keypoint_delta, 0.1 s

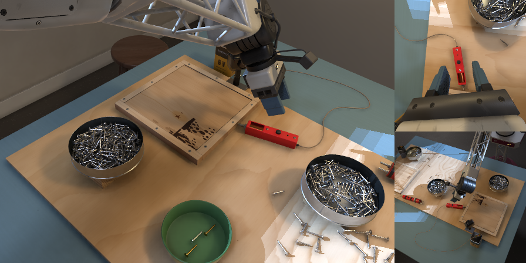R 212 476 584, 49 85 -20, -38 0 -93, 48. Camera 601, 4 70 71, 100 -6 0

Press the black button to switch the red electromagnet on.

R502506497
